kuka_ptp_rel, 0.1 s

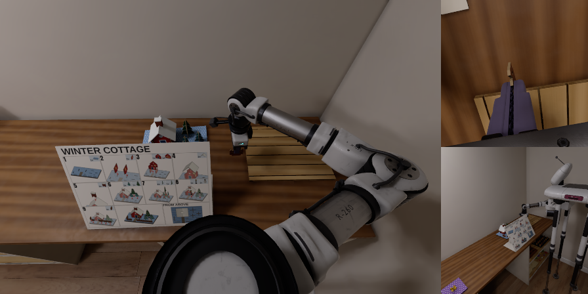R joints 68 87 -94 118 -95 88 -43, 662 -62 100, 0 0 -100, 100 8 0, 2. Torso joints 682. Base. Head 0 53. Camera 244 0 666, 61 0 -80, 0 -100 0

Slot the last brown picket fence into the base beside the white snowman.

PTP_REL {A1 -3.45, A2 -0.09, A3 0.22, A4 -0.59, A5 0.05, A6 0.18, A7 2.59}
GRIP(0.0)
